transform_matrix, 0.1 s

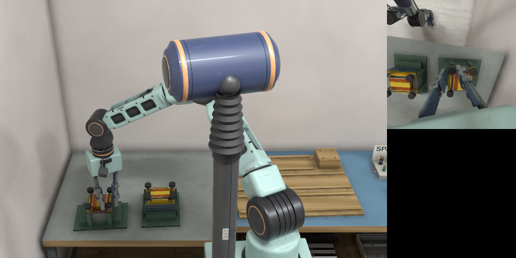R 385 445 99, -1 0 -100, -33 94 0, 29. Base. Camera -963 244 1170, 85 -4 -52, -6 -100 -1
matrix: -0.943 -0.334 -0.008 0.385 -0.334 0.943 0.002 0.445 0.007 0.005 -1.000 0.099; gripper: 0.029
base: 0.000 0.000 0.000

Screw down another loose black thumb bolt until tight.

matrix: -0.688 -0.725 -0.008 0.385 -0.725 0.688 -0.002 0.445 0.007 0.005 -1.000 0.099; gripper: 0.012
